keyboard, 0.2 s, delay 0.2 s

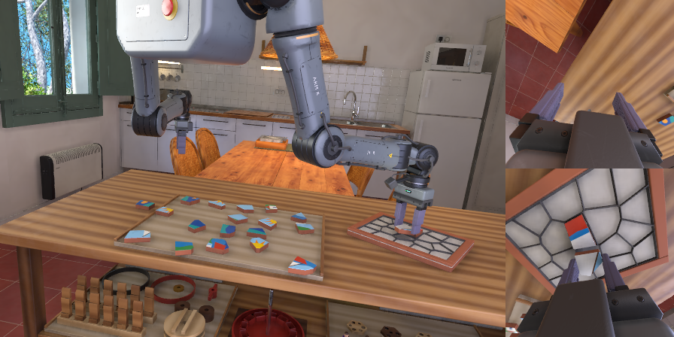R 475 368 966, 0 100 0, 52 0 -85, 46. L -283 290 1484, 0 100 0, 26 0 -96, 94. Base. Camera 423, 2 23 97, 100 -7 0

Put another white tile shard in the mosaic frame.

R> f5 x4
